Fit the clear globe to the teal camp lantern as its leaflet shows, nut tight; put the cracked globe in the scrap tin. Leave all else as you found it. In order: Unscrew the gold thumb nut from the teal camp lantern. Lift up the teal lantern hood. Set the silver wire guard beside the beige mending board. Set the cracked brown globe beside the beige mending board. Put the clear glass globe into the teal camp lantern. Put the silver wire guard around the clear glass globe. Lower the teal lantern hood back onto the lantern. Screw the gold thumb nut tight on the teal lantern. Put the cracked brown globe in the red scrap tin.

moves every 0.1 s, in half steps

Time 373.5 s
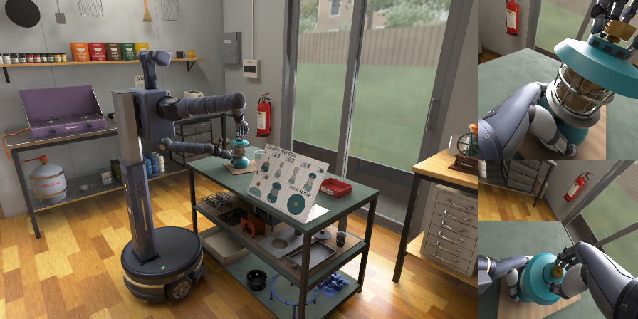C520 R502636727500600499530501595036t515521625i521573625m504572625r487573622l472575609e500561628 L500679729577557471465500406096t516519620i521388621m504386622r488389619l472397603e376650735

R502500502500566500500
R502500502500578500500
R502500502500588500500
R502500502500596500500e499504568
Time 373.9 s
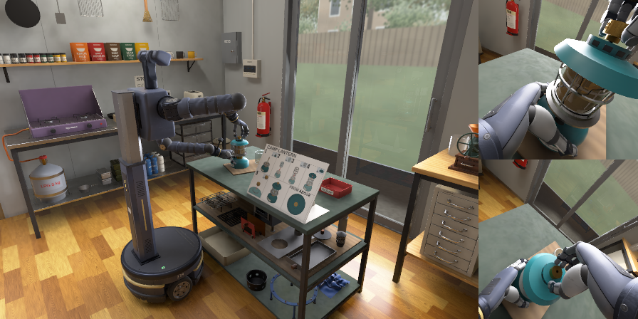C520 R503636727499600500579501562036t515521625i521573625m504572625r487573622l472575609e500563635 L500679729577557471465500406096t516519620i521388621m504386622r488389619l472397603e376649735

R500500502500602498500
R500500502498606498500e488508596
R500502500498606500500
R500502500498604500500e478518590
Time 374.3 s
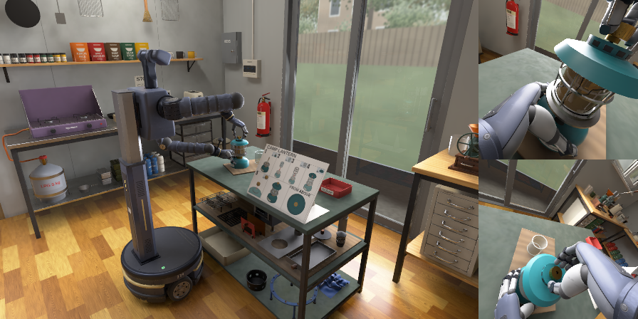C520 R503636728500600501599500488036t515521625i521573625m504572625r487573622l472575609e498565653 L500679729577557471465500406096t516519620i521388621m504386622r488389619l472397603e376649734

R500502498498606502500t500505500i500496500m500496500r500495500l500496500
R498502498498606502500t500506500i500495500m500495500r500494500l500495500e471504577
R498502500498598502500t500506500i500495500l501495500e467484573
R498500502498560500500t500505500i500495500m500495500r500494500l501495500
